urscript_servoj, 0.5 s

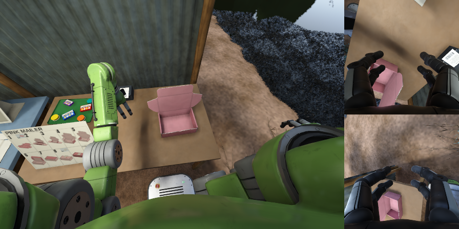R joints 82 -26 77 79 149 146 -123, 247 -575 322, 47 -17 -87, -88 0 -47, 43, tips 18 -30 146, 18 30 147, -18 30 147, -18 -29 147. L joints 1 -9 84 40 114 154 -37, 518 208 272, 0 0 -100, 87 50 0, 79, tips 18 47 146, 18 -48 147, -18 -47 147, -18 47 147. Torso joints 794. Base. Camera 99 -12 846, 52 -7 -85, -14 -99 0
servoj([1.4246, -0.4557, 1.3449, 1.3821, 2.6050, 2.5548, -2.1465]) # right
rq_move(167) # right
set_thumb([0.018, -0.030, 0.146]) # right
set_index([0.018, 0.030, 0.147]) # right
set_middle([-0.018, 0.030, 0.147]) # right
set_ring([-0.018, -0.029, 0.147]) # right
servoj([0.0257, -0.1541, 1.4639, 0.7029, 1.9945, 2.6958, -0.6499]) # left
rq_move(95) # left
set_thumb([0.018, 0.047, 0.146]) # left
set_index([0.018, -0.048, 0.147]) # left
set_middle([-0.018, -0.047, 0.147]) # left
set_ring([-0.018, 0.047, 0.147]) # left
set_torso([0.794])
set_base([0.000, 0.000, 0.0000])

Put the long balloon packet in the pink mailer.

servoj([1.4261, -0.4515, 1.3428, 1.3787, 2.6062, 2.5533, -2.1466]) # right
set_thumb([0.019, -0.030, 0.147]) # right
set_index([0.018, 0.030, 0.146]) # right
set_ring([-0.018, -0.030, 0.146]) # right
servoj([0.0228, -0.1553, 1.4665, 0.7022, 1.9926, 2.6976, -0.6491]) # left
rq_move(94) # left
set_base([0.084, 0.118, 0.0130])
